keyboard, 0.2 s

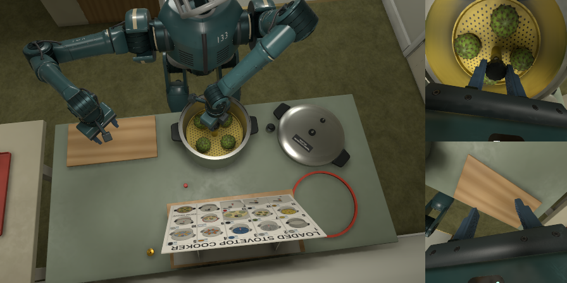R -351 939 368, 0 100 0, -63 0 -78, 68. L 17 1004 429, 0 100 0, 62 0 79, 34. Base. Camera 1962, 1 94 34, 100 -1 0

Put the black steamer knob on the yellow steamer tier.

L> f4 x11
